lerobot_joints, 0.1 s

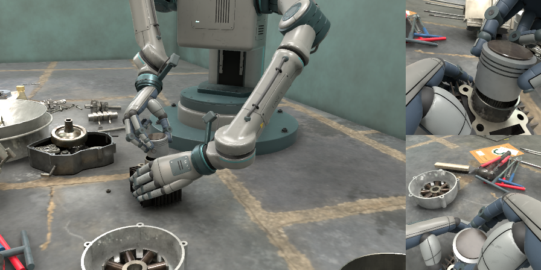R joints 122 -9 23 104 12 33 19, 556 52 139, 13 58 -80, 93 -36 -11, 42, tips 15 16 122, 24 71 123, 6 74 122, -8 28 65, -17 31 56. L joints 78 25 48 52 32 -58 -44, 563 57 55, -47 -60 -65, -79 62 0, 93, tips 18 14 121, 22 -103 119, 5 -99 123, -12 -104 120, -28 -104 97. Torso joints 115. Camera 1218 459 420, -87 -38 -32, -41 91 2
{"right_j1.pos": 122.2, "right_j2.pos": -9.3, "right_j3.pos": 22.5, "right_j4.pos": 103.9, "right_j5.pos": 12.0, "right_j6.pos": 33.0, "right_j7.pos": 18.8, "right_grip.pos": 45, "right_thumb_x.pos": 14.9, "right_thumb_y.pos": 15.7, "right_thumb_z.pos": 122.5, "right_index_x.pos": 24.2, "right_index_y.pos": 71.1, "right_index_z.pos": 122.9, "right_middle_x.pos": 5.7, "right_middle_y.pos": 74.2, "right_middle_z.pos": 122.2, "right_ring_x.pos": -7.9, "right_ring_y.pos": 28.3, "right_ring_z.pos": 64.6, "right_little_x.pos": -16.9, "right_little_y.pos": 30.6, "right_little_z.pos": 56.5, "left_j1.pos": 77.7, "left_j2.pos": 25.0, "left_j3.pos": 47.8, "left_j4.pos": 51.5, "left_j5.pos": 31.8, "left_j6.pos": -58.1, "left_j7.pos": -44.4, "left_grip.pos": 100, "left_thumb_x.pos": 18.1, "left_thumb_y.pos": 13.6, "left_thumb_z.pos": 120.7, "left_index_x.pos": 22.4, "left_index_y.pos": -103.3, "left_index_z.pos": 118.8, "left_middle_x.pos": 4.7, "left_middle_y.pos": -98.6, "left_middle_z.pos": 123.4, "left_ring_x.pos": -11.6, "left_ring_y.pos": -103.6, "left_ring_z.pos": 119.7, "left_little_x.pos": -28.3, "left_little_y.pos": -103.6, "left_little_z.pos": 97.0, "t1.pos": 114.7}

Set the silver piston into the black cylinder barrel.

{"right_j1.pos": 122.4, "right_j2.pos": -9.3, "right_j3.pos": 22.6, "right_j4.pos": 104.1, "right_j5.pos": 11.9, "right_j6.pos": 33.2, "right_j7.pos": 18.9, "right_grip.pos": 29, "right_thumb_x.pos": 17.3, "right_thumb_y.pos": 44.3, "right_thumb_z.pos": 114.1, "right_index_x.pos": 22.0, "right_index_y.pos": 56.3, "right_index_z.pos": 119.9, "right_middle_x.pos": 5.3, "right_middle_y.pos": 60.7, "right_middle_z.pos": 118.3, "right_ring_x.pos": -8.2, "right_ring_y.pos": 28.5, "right_ring_z.pos": 63.8, "right_little_x.pos": -16.4, "right_little_y.pos": 30.6, "right_little_z.pos": 57.2, "left_j1.pos": 77.4, "left_j2.pos": 25.1, "left_j3.pos": 48.0, "left_j4.pos": 51.2, "left_j5.pos": 31.9, "left_j6.pos": -58.4, "left_j7.pos": -44.7, "left_grip.pos": 92, "left_thumb_x.pos": 7.3, "left_thumb_y.pos": -0.7, "left_thumb_z.pos": 121.6, "left_index_x.pos": 20.9, "left_index_y.pos": -88.6, "left_index_z.pos": 122.3, "left_middle_x.pos": 5.2, "left_middle_y.pos": -89.1, "left_middle_z.pos": 123.7, "left_ring_x.pos": -10.7, "left_ring_y.pos": -99.6, "left_ring_z.pos": 121.6, "left_little_x.pos": -28.3, "left_little_y.pos": -102.7, "left_little_z.pos": 96.9, "t1.pos": 114.6}
